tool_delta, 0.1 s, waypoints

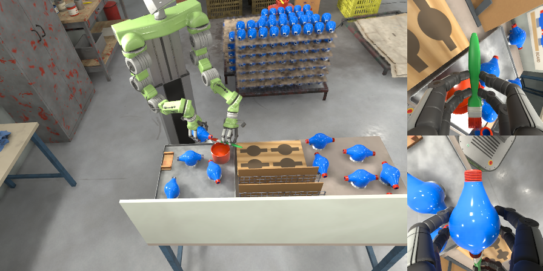R -171 1237 1173, 21 98 7, 51 -17 84, 69, tips 19 -44 146, 18 42 147, -18 41 146, -18 -43 147. L -3 1233 1078, -20 81 -56, -54 -56 -62, 12, tips 18 12 146, 18 -16 146, -18 -11 145, -18 10 145. Base. Camera 1396, -9 73 68, 99 12 0

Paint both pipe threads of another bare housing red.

R500501499500501499486t500535491i504448480m504449480r504555479 L503526502501501499488t500468480i499546468m500544466r499458469 B500500500
